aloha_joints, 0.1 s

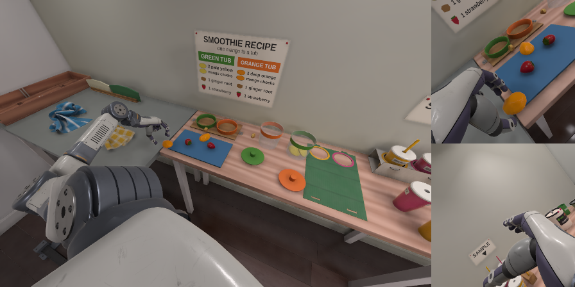R joints -10 26 44 131 -103 41 -134, 460 -389 355, 71 70 -2, 66 -66 36, 96, tips 15 -12 123, 21 106 124, 4 106 125, -13 107 122, -28 104 102. L joints -42 47 60 88 90 -67 -33, 294 659 62, 10 -18 -98, -99 -12 -8, 51, tips 15 -14 124, 23 -80 126, 6 -80 125, -10 -40 66, -21 -39 59. Torso joints 664. Base. Head 48 45. Camera 104 60 598, 47 53 -71, 74 -67 0
[-0.734, 0.819, 1.047, 1.536, 1.573, -1.164, -0.575, 0.53, 0.015, -0.014, 0.124, 0.023, -0.080, 0.126, 0.006, -0.080, 0.125, -0.010, -0.040, 0.066, -0.021, -0.039, 0.059, -0.170, 0.461, 0.774, 2.291, -1.793, 0.707, -2.340, 1.00, 0.015, -0.012, 0.123, 0.021, 0.106, 0.124, 0.004, 0.106, 0.125, -0.013, 0.107, 0.122, -0.028, 0.104, 0.102, 0.664, 0.000, 0.000, 0.000, 0.841, 0.787]

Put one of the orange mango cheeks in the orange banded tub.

[-0.728, 0.819, 1.032, 1.537, 1.564, -1.151, -0.561, 0.59, 0.015, -0.011, 0.124, 0.023, -0.083, 0.126, 0.006, -0.083, 0.125, -0.010, -0.040, 0.065, -0.021, -0.039, 0.060, -0.169, 0.461, 0.774, 2.290, -1.793, 0.707, -2.340, 1.00, 0.015, -0.012, 0.123, 0.021, 0.106, 0.124, 0.004, 0.106, 0.125, -0.013, 0.107, 0.122, -0.028, 0.104, 0.102, 0.664, 0.000, 0.000, 0.000, 0.840, 0.786]
